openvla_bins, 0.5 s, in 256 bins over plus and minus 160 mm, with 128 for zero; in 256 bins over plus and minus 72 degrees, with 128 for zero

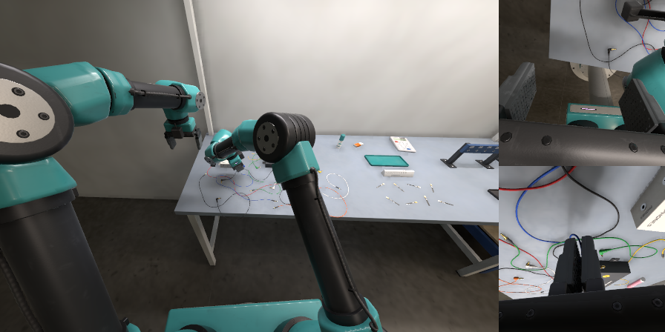R -50 9 864, 32 60 73, -36 -64 68, 5. L -246 -85 666, 0 73 68, 100 1 -1, 94. Camera 657, 0 -73 -68

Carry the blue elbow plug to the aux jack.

75 131 151 118 116 194 0 128 128 128 128 128 128 255
